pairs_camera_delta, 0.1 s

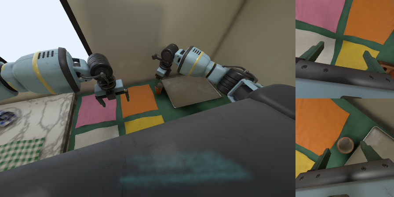R 78 -127 676, -16 50 85, 50 -70 50, 84. L -161 16 503, 0 58 81, 96 -24 17, 110. Base. Camera 608, 0 -58 -81

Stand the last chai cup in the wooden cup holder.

R: position x=+0 y=+12 z=+16 rotation rx=+0.1 ry=+0.0 rz=+0.0 | L: position x=+0 y=+0 z=+0 | base forward=+0 left=+0 turn_left=+0.0
